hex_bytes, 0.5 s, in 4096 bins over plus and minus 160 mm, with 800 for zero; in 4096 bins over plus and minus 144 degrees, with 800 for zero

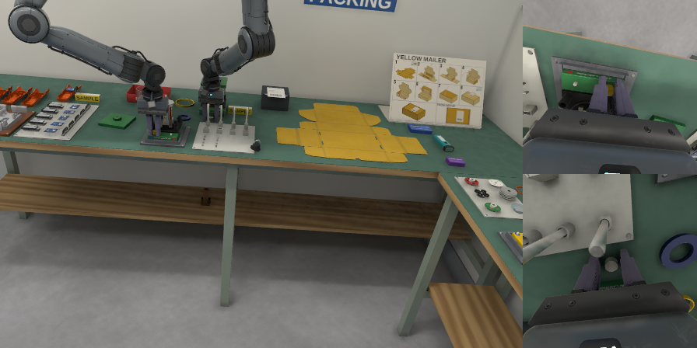R -146 687 1562, 0 100 0, -100 0 0, 36. L -319 654 1332, 0 100 0, -100 0 0, 14. Base. Camera 1501, 4 51 86, 100 -9 0

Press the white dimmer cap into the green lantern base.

7FC802809800800800FFF800800800800800800BD5800800800
